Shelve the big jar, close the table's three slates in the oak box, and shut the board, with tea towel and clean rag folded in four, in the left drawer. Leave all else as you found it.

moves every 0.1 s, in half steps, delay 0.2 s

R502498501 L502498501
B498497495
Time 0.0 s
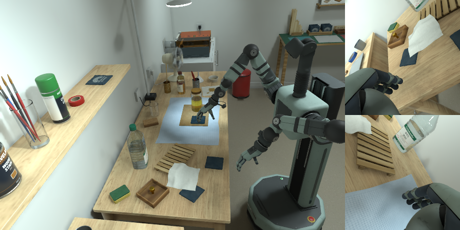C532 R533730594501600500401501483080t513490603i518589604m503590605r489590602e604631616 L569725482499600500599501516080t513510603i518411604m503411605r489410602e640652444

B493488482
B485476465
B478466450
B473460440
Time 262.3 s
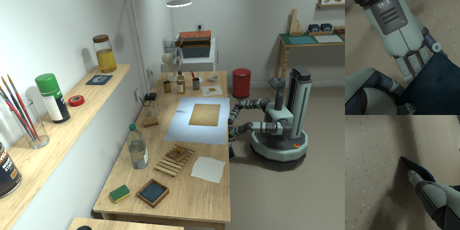C532 R602951775470594515499515401022t546587562i522618585m504627589r485622582e648864840 L593941752511594469535467412001t513466603i518454606m503451604r489457602e640842713

R501492529 L503492488508500502500
R503488535i500499500e516496521 L505492485510500503500
R515482525498502495500i501502497 L507492486512500503500
R528478511494502490500 L507492486512500503500
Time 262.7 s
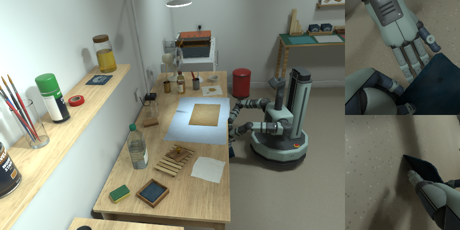C532 R603950781470594515499515401022t546587562i522618585m504627589r485622582e650862844 L594940750510596474535472411001t513466603i518454606m503452604r489457602e639839708

R533474505493504488500 L507492486512500503500
R535474506494504488500i500503496 L505494485509500504500
R533474505494504488500 L507494486509500504500
R533474505493504488500 L507494486509500504500
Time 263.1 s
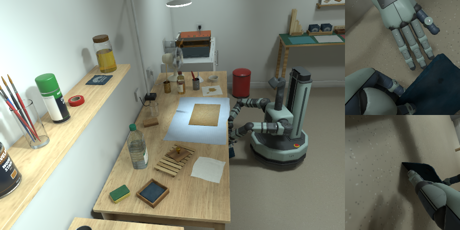C532 R610945783478597511497511401022t546587562i522618585m504627589r485622582e654859849 L595939747507598482536480409001t513466603i518454606m503452604r489457602e637836702

R534474503493504488500 L506496487512500503500
R534474503494502488500 L504496487512500503500
R533476505494502488500 L505496485509500504500
R533476505493504488500 L507498486509500504500
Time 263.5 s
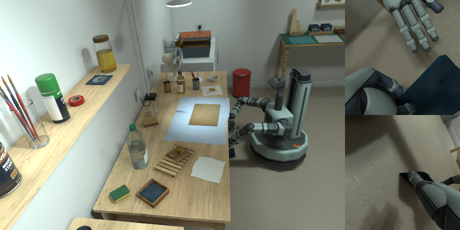C532 R617939783487599506496506400022t546587562i522618585m504627589r485622582e657856853 L596938745504599490536489407001t513466603i518454606m503452604r489457602e637834696

R534474503493504488500 L507498486512500503500
R533474505494504488500 L507498486512500503500
R527480504495502491500 L505498489507500503500e500506473
R519486502496502494500 L504500491505500503500
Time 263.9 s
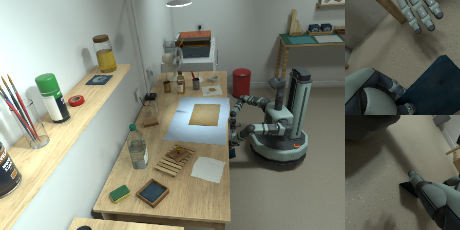C532 R625934784496600502493501400022t546587562i522618585m504627588r485622582e662853856 L597937742501600497537497407001t513466603i518454606m503452604r489457602e636834690

R511492501
R504496500498500499500
hold
hold
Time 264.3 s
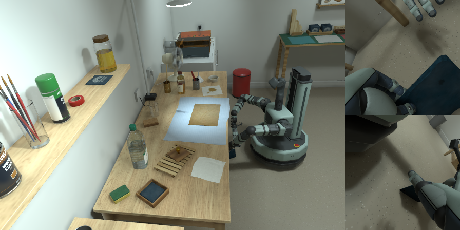C532 R628932784499600499492499400022t546587562i522618585m504627588r485622582e664853858 L598937741500600500537500407001t513466603i518454606m503452604r489457602e636834687

Ri500499500 L502500496502502501500
Ri500502497 L503500495505502503500
L504500491512502503500
L505500489513504504500t502486494i499513494m501503498
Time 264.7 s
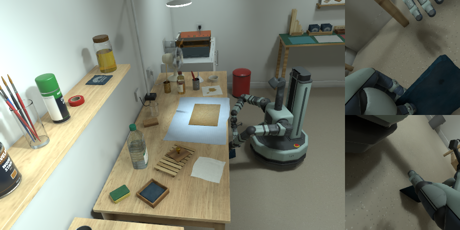C532 R628932784499600499492499400022t546587562i522617586m504627588r485622582e664853858 L598937740499600502536502407001t513466603i518454606m503452604r489457602e636835686

L505502489513504504500
L505502489513504504500
L507500490511502505500
L505500494509502504500
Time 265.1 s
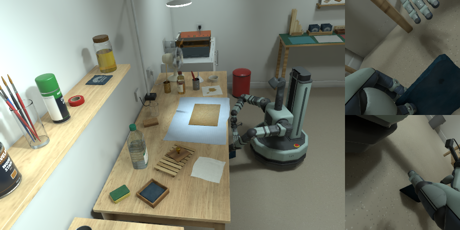C532 R628932784499600499492499400022t546587562i522618585m504627588r485622582e664853858 L598937738496599512533512407000t513466603i520455605m504452604r489457602e637837680

hold
hold
Rm500502497
hold
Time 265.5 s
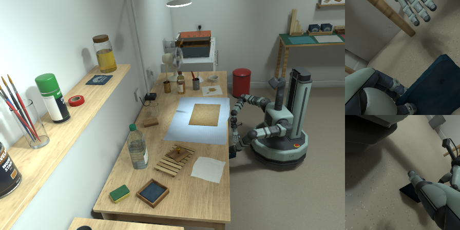C532 R628932784499600499492499400022t546587562i522618584m504627588r485622582e664853858 L599937738495599516532517407002t513467604i519454606m504452604r489457602e637838678

Lt501489496i497510496m500502499
Lt500496499i499503499m500501500
Lt500501500i501500500m500499500
Ri500499500 Li501499500r500499500
Ri501502497 Lt500501500m500499500r500498500
L500498500t500501500i500499500m500499500
L500498500498500499500t500503500i500497500m500497500r500496500
Ri500503496 L504498502t500504500i501496500m500496500r500496500
L508498502496500500500m500497500r500496500
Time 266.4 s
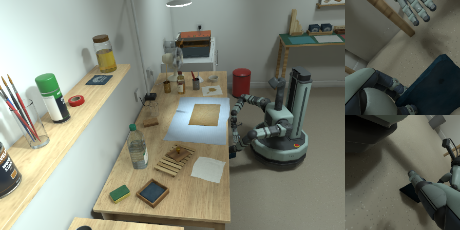C532 R628932784499600499492499400022t546587562i522618585m504627588r485622582e664853858 L599937738495599515532516407005t513469604i520452606m504450604r489455602e637838678

L512498503494502499500t500503501i499496500m500498501r500494500
L513498504492504498500i498497500r500494500
L515498505493504497500t500502501
L515500505493502497500t500501500
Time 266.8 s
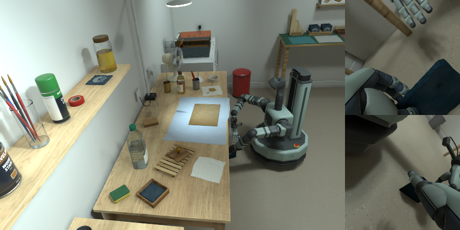C532 R628932784499600499492499400022t546587562i522618585m504627588r485622582e664853858 L601937738496599511531511406014t513473604i519448606m504447605r489449602e637836680

L513500504492502498500
L515498505492504498500i499500500
L515498505492504498500
L515498505492504498500
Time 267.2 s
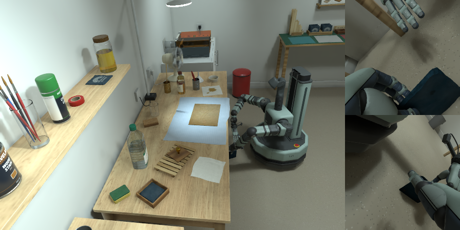C532 R628932784499600499492499400022t546587562i522618585m504627588r485622582e664853858 L605937739498600505529505404015t513474604i518447606m504446605r489446602e637833683

L512500503493502497500
L509500504495502497500
hold
hold
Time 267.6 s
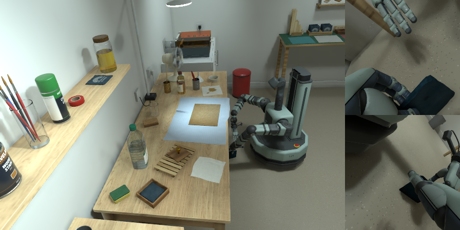C532 R628932784499600499492499400022t546587562i522618585m504627588r485622582e664853858 L607938740500600499527499404015t513474604i518447606m504446605r489446602e637831686

Ri500499500
Ri500502497 Lt500497500i500505500m500502501r500503500
Lt500495500i500506500m500504501r500504500
Li500506500m500504500
Lt500495500i500507500m500506500r500504500
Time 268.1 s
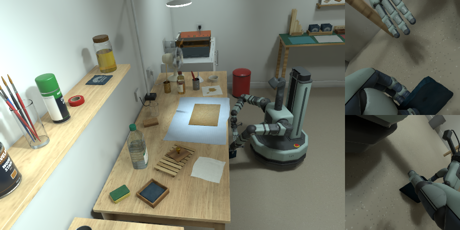C532 R628932784499600499492499400022t546587562i522617585m504627588r485622582e664853858 L607938740500600499527499404011t513472604i518450606m504448606r489448602e637831686

Lt500496500i500507500m500506500r500504500
Lt500496500r500504500
Lt500501500i500503499m500506500r500504500
Lt502484494i499510496m500503498r500507500
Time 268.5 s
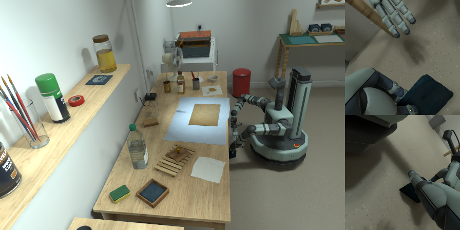C532 R628932784499600499492499400022t546587562i522618585m504627588r485622582e664853858 L607937740500600499527499404002t513470605i518455606m504454606r489453602e637831686

Lt504470485i498518492m500507495r500507500
Lt506460475i498523488m500509493r501509498
Lt506462476i497523487r502507497
Li497525486m501509495r502507497
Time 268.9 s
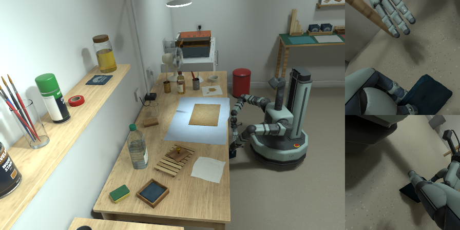C532 R628932784499600499492499400023t546587562i522618585m504627588r485622582e664853858 L607938740500600499527499404000t513468604i518456606m503456604r489458603e637831686

Lt504464477i497527486
Li497527485
Ri500499500 Li497528485
Ri501502497
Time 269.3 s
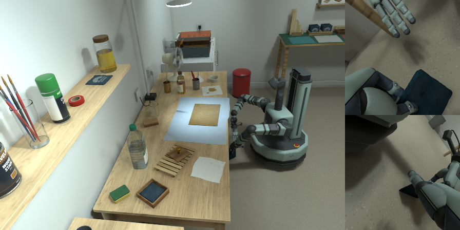C532 R628932784499600499492499400023t546587562i522618584m504627588r485622582e664853858 L607938740500600499527499404000t515467604i518455606m504457604r490460602e637831686

hold
R500496500 L500492500t502464477i497527485m500507496
R500490500i500503496 L500480500
R501482498 L500464500
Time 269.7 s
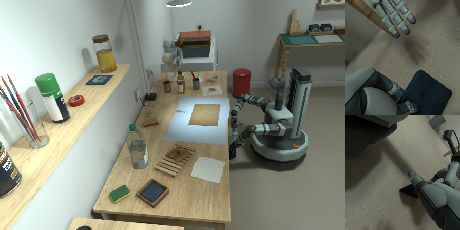C532 R628932785499600499492499400022t546587562i522618585m504627588r485622582e664853858 L607937740500600499527499404000t515467604i518455606m504457604r490460602e637831686

R501476498 L500450500
R501472498 L503444493500498500500
R502472496 L510448483500496500500
R500472496 L517452475500496500500
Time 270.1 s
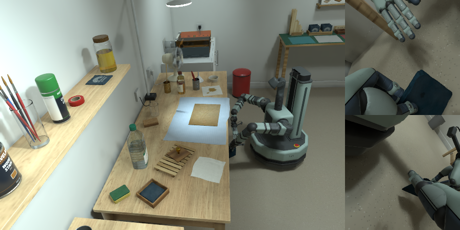C532 R628928784499600499492499400023t546587562i522618585m504628588r485622582e664851859 L608928739500600499527499404000t515467604i518455606m504457604r490460602e638822685

R501472498m500502497 L519454469500496500500
R501470498m500501498 L519452469500494500500t501464477m500506497r501505497
R502470496e502498501 L519452469500494500500
R502472496m500502497 L519454469500494500500
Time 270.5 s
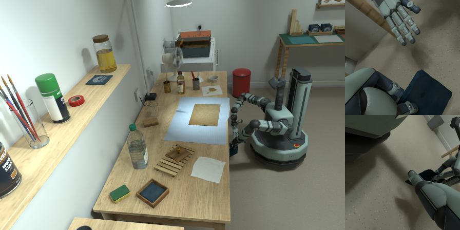C532 R628922784499600499492499400023t546587562i522618585m504627588r485622582e665848859 L611918733500600499531499405000t515467604i518455606m504457604r490460602e642811680

R501474498m500502497 L517456468501494498500
R501470498 L517456468501496498500e528464465
R501470498 L518454471500496500500
R502472496 L518452471500494500500
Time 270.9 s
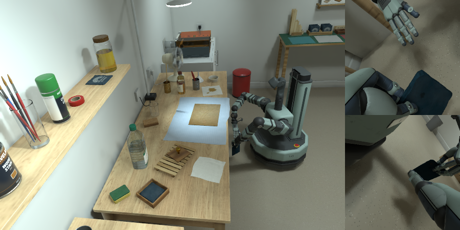C532 R628916783499600499492499400022t546587562i522618585m504626589r485622582e665847860 L615908726500600500535499406000t514467604i518455606m503457604r489460602e648802673

R502472496i500499500 L519454469500494500500
R501474498i500502497 L517460473500496500500
R501480498 L512468479500496500500
R501488498 L509480486
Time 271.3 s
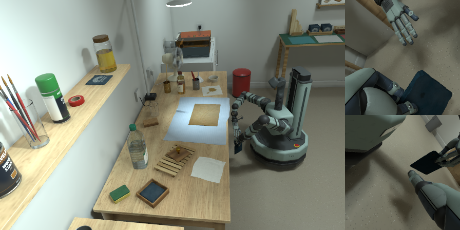C532 R628910783499600499492499400021t546587562i522617586m504626589r485622582e666845860 L619899720500600500539500408000t514467604i518455606m503457604r489460602e656794667

L503490493
Lt500464478r501506497
hold
hold
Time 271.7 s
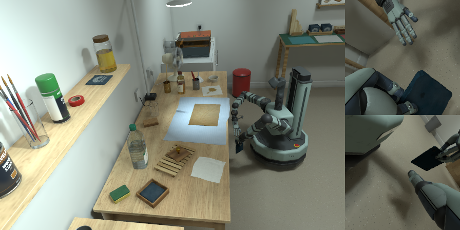C532 R628909783499600499492499400022t546587562i522618585m504626589r485622582e666844860 L620896718500600500540500408000t514467604i518455606m503457604r489460602e658792666

R500498500
R500492500 L502492501m501505498r503507497
R500486500e498490499 L502486501e500488500
R502478501e498480499 L500478500e498480499
R500474500e498474499 L500474500e496476500
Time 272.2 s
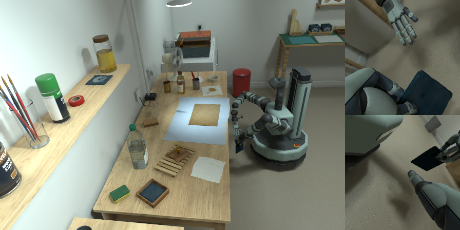C532 R628907783499600499492499400022t546587562i522618585m504626589r485622582e666844860 L620895719500600500540499408000t514467604i518455606m504457605r490460602e658791666

R501468498e498470499 L501468498e498470499
R501462498e498464499 L501460498e500464500
R500456500i500499500e498460499 L500454500e502458501
R500450500i501502497e498456499 L502450501e504456500
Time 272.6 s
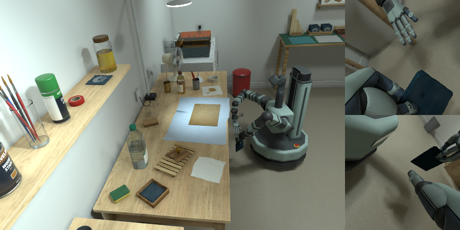C532 R628900782499600499492499400022t546587562i522618585m504626589r485622582e666837860 L620888718500600500540499408000t514467604i518455606m504457605r491460603e658784666

R500450500e498458499 L502450501e504456500
R502456501e498460499 L501456498e500460500
R502458501i500503496e498460499 L500458500e497460501
R501456498e498458499 L500456500e500458500
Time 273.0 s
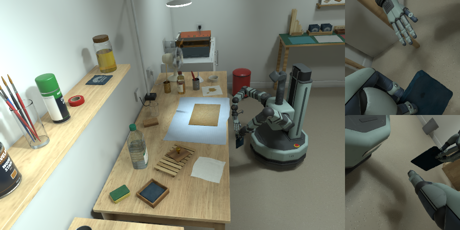C532 R628890783499600499492499400022t546587562i522618585m504626589r485622582e666827860 L620878718500600500540499408000t514467604i518455606m504457605r491460603e659774666

R501460498e496460498 L500458500e498462499
R500460500e498462499 L501460498e498462499
R500458500e498460499 L501458498e499460502
R502458501e498460499 L500458500t500464478m500504498r500507495e499460502
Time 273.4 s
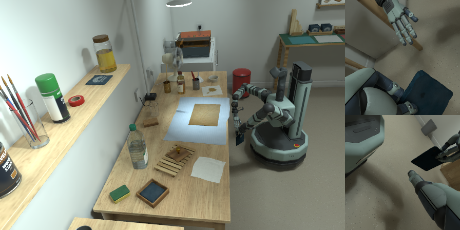C532 R628881783499600499492499400022t546587562i522618585m504627589r485622582e666818860 L620869718500600500540499408000t514467604i518455606m504457605r491460603e659765666

R502458501e498460499 L502458501e500460500
R500460500e498462499 L502458501e498462499
R501460498e496460498 L501458498e498462499
R501458498e496460498 L501458498e500460500
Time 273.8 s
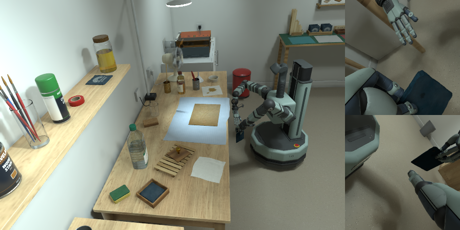C532 R628872783499600499492499400022t546587562i522618585m504627589r485622582e666809860 L620860719500600499540499408000t514467604i518455606m504457605r489460602e659756666

R501460498e498462499 L501460498e497462501
R502458501e498460499 L500458500e497460501
R500458500e498458499 L500458500e497460501
R500454500e498458499 L502454501e500458500
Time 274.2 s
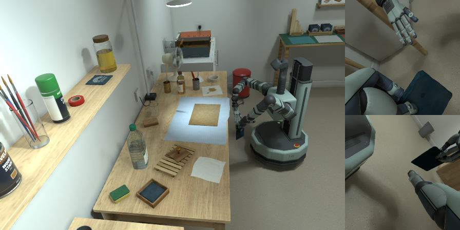C532 R628864783499600499492499400022t546587562i522618585m504627589r485622582e666801860 L620851718500600500540499408000t514467604i518455606m504457605r489460601e659747666

R501456498i500499500e496458498 L503456499e500458500
R503458499i500502497e498460499 L501458498e498460499
R503456499e498460499 L501456498e500460500
R502458501e498460499 L500456500e500460500
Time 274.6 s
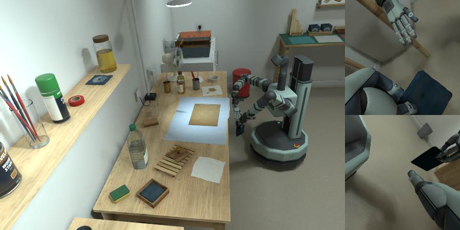C532 R628854783499600499492499400022t546587562i522617586m504627588r485622582e666791860 L620842718500600500540499408000t514467604i518455606m504457605r489460601e659738666

R500460500e496460498 L502458501e499460502
R500460500e496460498 L502460501t499464478m500503499e497462501
R501456498e496460498 L501458498e500460500
R503458499e498462499 L501458498e500462500
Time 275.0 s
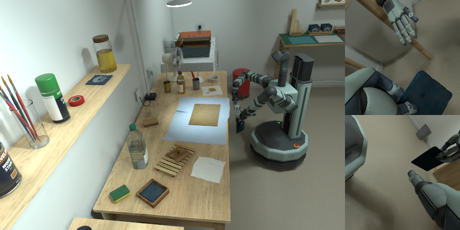C532 R628845783499600499492499400022t546587562i522618585m504627588r485622582e666782860 L620833719500600500540499408000t514467604i518455606m504457605r489460601e659729666

R501462498m500502497e498462499 L501460498e498462499
R500460500e496460498 L503458499e498460499
R500458500e498458499 L502456501e497460501
R503458499e498460499 L500458500e497460501
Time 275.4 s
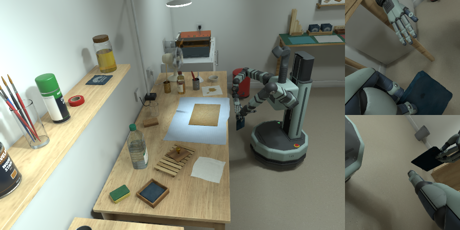C532 R628837783499600499492499400022t546587562i522618585m504627589r485622582e666774860 L620824718500600500540499408000t513467604i518455606m504456605r489460602e659720666

R503456499e498460499 L501456498e499460502
R502458501e498460499 L501458498e500460500
R500458500e496460498 L503458499e500462500
R501460498e496462498 L503460499e498464499
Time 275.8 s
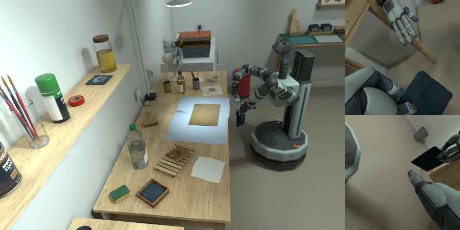C532 R628828783499600499492499400022t546587562i522618585m504627589r485622582e666765860 L620815719500600500540499408000t513467604i518455606m504456605r489460602e659711666

R501460498e496462498 L503458499e497462501
R503458499i500499500e498460499 L500456500e497460501
R503458499i501502497e498458499 L500458500e497460501
R502458501e496460498 L503460499e497462501
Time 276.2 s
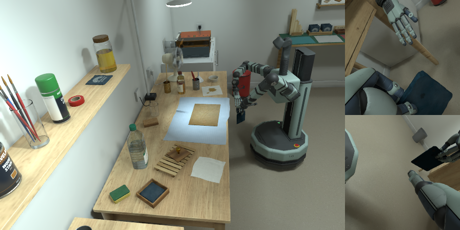C532 R628819783499600499492499400022t546587562i522618585m504627589r485622582e666756860 L620806719500600500540499408000t513467604i518455606m504456605r489460602e659703666

R500462500e496462498 L503464499e496464500
R501470498i500503496e496464498 L501468498e491468500
R501476498e496472498 L501474498e493476501
R503482499e498482499 L503482499e497484501
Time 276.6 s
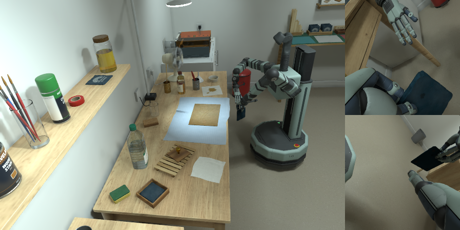C532 R628811783499600499492499400022t546587562i523618585m504627589r485622582e666747860 L620799719500600500540499408000t513467604i518455606m504456605r489460602e658694666

R503488499 L503488499e499492502
hold
hold
hold
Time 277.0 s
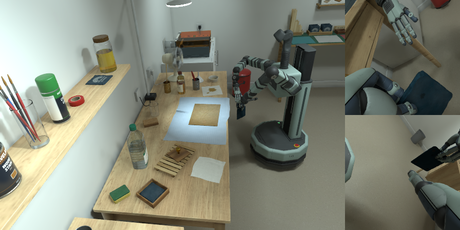C532 R628809783499600499492499400022t546587562i522618585m504627589r485622582e666745860 L620796719500600500540499408000t513467604i518455606m504456605r489460602e658692666

R502494501 L500494500
R502488501e498492499 L500488500e500492500
R501480498e496482498 L503478499e498482499
R501472498e496472498 L503470499e498472499
R503464499e496464498 L503464499e497466501
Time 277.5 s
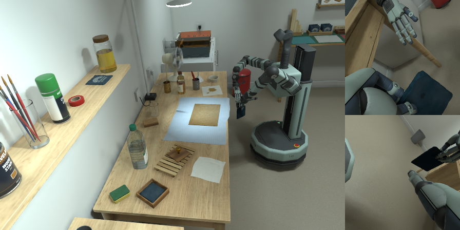C532 R628807783499600499492499400022t546587562i522618585m504627589r485622582e666743860 L620794719500600500540499408000t513467604i518455606m504456605r489460602e658690666

R503456499i500499500e498460499 L501456498e500460500
R503448499i500502497e498456499 L501448498e504454500
R503448499e498456499 L503448499e504454500
R501450498e496458498 L503450499t498465478i497528484e502456501
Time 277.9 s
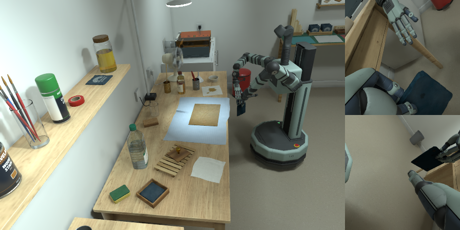C532 R628797783499600499492499400022t546587562i522617586m504627588r485622582e666734860 L620785719500600500540500408000t513467604i518455606m504456605r489460602e659681666

R501456498e496458498 L501454498e500458500
R500458500e496460498 L501458498e498460499
R500458500e496460498 L503458499e497460501
R503456499e496458498 L502456501e499458502
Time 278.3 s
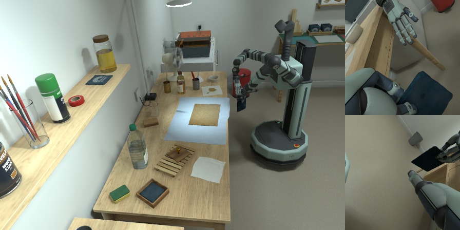C532 R628787783499600499492499400022t546587562i522618585m504627588r485622582e666725860 L620775718500600500540499408000t512467604i518456606m504456605r489459602e659671666

R503458499e496460498 L502456501e497460501
R503456499e496458498 L503456499e498460499
R503454499e496456498 L501454498e500458500
R503456499e496458498 L501456498e500460500
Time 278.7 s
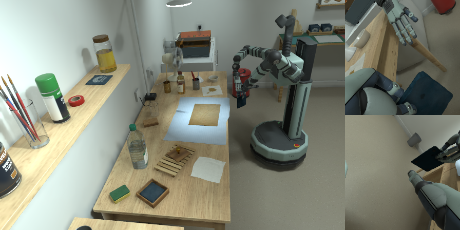C532 R628778783499600499492499400022t546587562i522618585m504627588r485622582e666715860 L620766719500600500540499408000t512467604i518456606m504456605r489459602e659662666

R503460499e496462498 L503460499e497462501
R501458498e496460498 L503458499e498460499
R501456498e496458498 L503454499e500458500
R503458499e496460498 L501456498e499460502
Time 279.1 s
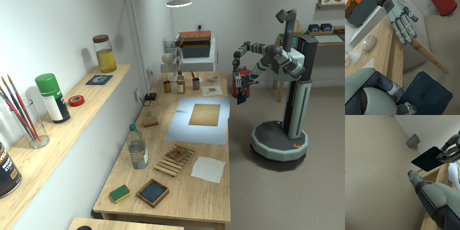C532 R628769783499600499492499400023t546587562i522618585m504627588r485622582e666706860 L620757719500600500540499408000t512467604i518456606m504456605r489459602e659653666

R503460499e496462498 L503460499e497462501
R500460500i500499500e496460498 L503460499e497462501
R500458500i500502497e496460498 L503458499e498462499
R503458499e496460498 L501458498r502509495e498462499
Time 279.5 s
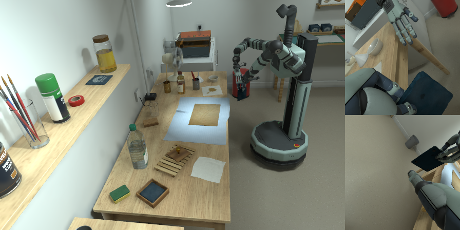C532 R628760783499600499492499400022t546587562i522618585m504627588r485622582e666697860 L620748719500600500540499408000t512467604i518456606m504456605r489459602e659644666

R503456499i501504495m500502497e496460498 L501456498e500460500
R503458499e496462498 L503458499e497462501
R503458499e496460498 L503458499r504510495e497460501
R503456499e496458498 L503456499e499460502
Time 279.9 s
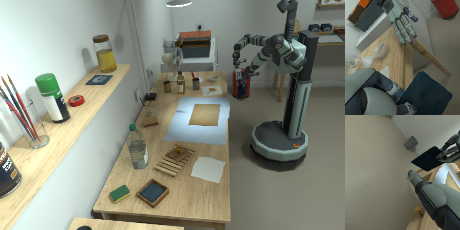C532 R628751783499600499492499400022t546587562i522618585m504627588r485622582e666688860 L620739719500600500540499408000t512467604i518455606m504456605r487460602e659635666

R503460499e496460498 L501458498e497462501
R503462499i500499500e496462498 L503462499e496464500
R501466498i500502497e495464497 L503466499e493466501
R501474498e495470497 L503474499e493474501
